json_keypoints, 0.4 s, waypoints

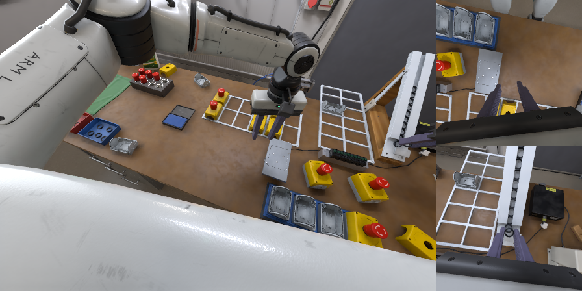R 585 -615 96, 45 -7 -89, -16 -99 0, 25. L 465 -69 143, 0 0 -100, -17 98 0, 44. Base. Head 13 57. Camera 138 15 546, 53 12 -84, 22 -98 0
{"right": {"points": [531.5, -606.2, 202.9, 589.0, -592.5, 96.0, 581.7, -637.3, 96.0]}, "left": {"points": [465.2, -69.1, 262.7, 459.1, -37.4, 142.7, 470.3, -100.9, 142.7]}, "base": [0.0, 0.0, 0.000], "head": [0.218, 1.000]}

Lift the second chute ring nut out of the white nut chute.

{"right": {"points": [530.9, -607.3, 203.6, 586.2, -599.2, 96.0, 580.5, -633.7, 96.2]}, "left": {"points": [465.3, -69.8, 262.8, 458.8, -37.7, 142.9, 470.4, -101.1, 142.6]}, "base": [0.0, 0.0, -0.132]}
